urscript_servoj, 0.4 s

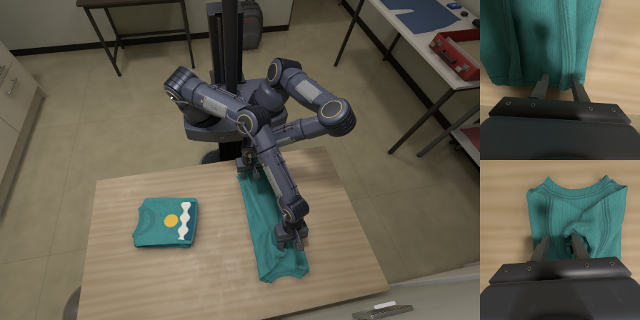R joints -40 95 -43 41 23 45 24, 645 103 32, 30 -1 -95, 0 -100 1, 45. L joints 3 73 34 120 -94 53 107, 313 17 24, 0 0 -100, 0 -100 0, 45. Torso joints 579. Base. Camera 802 -128 969, -51 11 -85, 19 98 1
servoj([-0.7010, 1.6630, -0.7542, 0.7207, 0.4075, 0.7909, 0.4274]) # right
rq_move(151) # right
servoj([0.0589, 1.2714, 0.6009, 2.0879, -1.6379, 0.9207, 1.8683]) # left
rq_move(151) # left
set_torso([0.579])
set_base([0.000, 0.000, 0.0000])

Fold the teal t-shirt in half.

servoj([-0.7685, 1.6696, -0.7781, 0.7561, 0.4026, 0.7247, 0.4890]) # right
servoj([0.1310, 1.2295, 0.6150, 2.1388, -1.6517, 0.9287, 1.8387]) # left
set_torso([0.576])
set_base([0.000, 0.000, -0.0001])
